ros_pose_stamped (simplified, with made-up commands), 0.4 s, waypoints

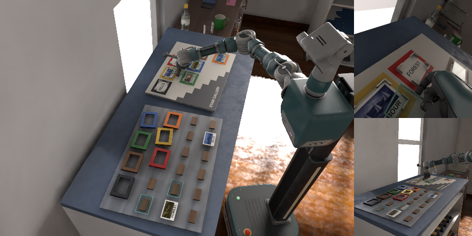R 462 -650 17, 15 -5 -99, -26 -96 1, 36, tips 15 12 111, 15 82 113, 6 44 75, -10 40 66, -21 39 60. Base. Camera 636 698 1144, -8 -65 -75, -99 11 1
pose: {position: {x: 0.4621, y: -0.6500, z: 0.0168}, orientation: {x: 0.988, y: -0.132, z: 0.076, w: 0.018}}
gripper: {position: 0.0361}
thumb: {thumb_x: 0.0154, thumb_y: 0.0116, thumb_z: 0.1113}
index: {index_x: 0.0152, index_y: 0.0818, index_z: 0.1130}
middle: {middle_x: 0.0062, middle_y: 0.0437, middle_z: 0.0746}
ring: {ring_x: -0.0099, ring_y: 0.0402, ring_z: 0.0660}
little: {little_x: -0.0215, little_y: 0.0392, little_z: 0.0598}
base: {forward: 0.0000, left: 0.0000, turn_left: 0.000}

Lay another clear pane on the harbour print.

pose: {position: {x: 0.4621, y: -0.6500, z: 0.0188}, orientation: {x: 0.988, y: -0.136, z: 0.074, w: 0.020}}
gripper: {position: 0.0394}
thumb: {thumb_x: 0.0151, thumb_y: 0.0090, thumb_z: 0.1159}
index: {index_x: 0.0152, index_y: 0.0838, index_z: 0.1160}
middle: {middle_x: 0.0060, middle_y: 0.0437, middle_z: 0.0744}
ring: {ring_x: -0.0097, ring_y: 0.0410, ring_z: 0.0659}
little: {little_x: -0.0212, little_y: 0.0390, little_z: 0.0603}
base: {forward: -0.0007, left: 0.0003, turn_left: -0.001}
